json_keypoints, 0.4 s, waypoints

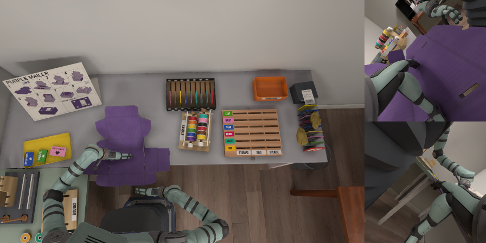R 265 -69 757, 6 40 -91, 14 90 41, 81, tips 12 -31 89, 18 110 90, 4 111 91. L 461 92 797, -1 -2 -100, -5 100 -2, 81, tips 13 32 89, 16 -109 90, 3 -112 90. Base. Camera 277 -283 2206, 27 0 -96, -3 -100 -1
{"right": {"points": [257.7, -117.4, 866.4, 258.2, -114.4, 736.4, 271.9, -23.6, 777.5], "thumb": [12.4, -31.0, 89.2], "index": [17.7, 109.9, 89.7], "middle": [3.6, 111.0, 90.6]}, "left": {"points": [462.5, 94.7, 917.3, 458.3, 142.5, 796.4, 463.4, 42.0, 798.4], "thumb": [13.5, 31.6, 88.7], "index": [16.3, -109.3, 90.4], "middle": [3.3, -111.6, 90.1]}, "base": [0.0, 0.0, 0.000]}

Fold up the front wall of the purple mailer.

{"right": {"points": [278.2, -111.5, 823.3, 280.3, -96.9, 694.0, 294.8, -10.3, 743.1], "thumb": [12.3, -31.2, 89.0], "index": [17.6, 109.9, 89.7], "middle": [3.3, 110.7, 90.4]}, "left": {"points": [463.4, 95.5, 910.7, 458.7, 143.5, 789.8, 463.6, 43.0, 791.6], "thumb": [10.8, 30.6, 90.1], "index": [16.6, -110.1, 89.3], "middle": [2.4, -107.1, 93.6]}}
